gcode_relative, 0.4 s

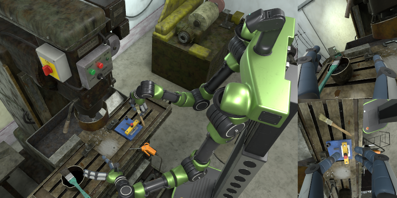R 539 44 162, -4 1 -100, -97 23 4, 35, tips 0 -27 145, 12 25 147, -12 26 147. L 601 434 154, 99 -12 0, -11 -89 -44, 126, tips 0 75 145, 12 -74 147, -12 -74 147. Base. Camera 147 871 1355, 24 -60 -77, -93 -38 1

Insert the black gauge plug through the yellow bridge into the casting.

T1 G91 G1 X-7.7 Y-22.8 Z14.7 A0.0 B0.0 C0.0 S35.4
T2 G91 G1 X-0.1 Y-0.4 Z0.2
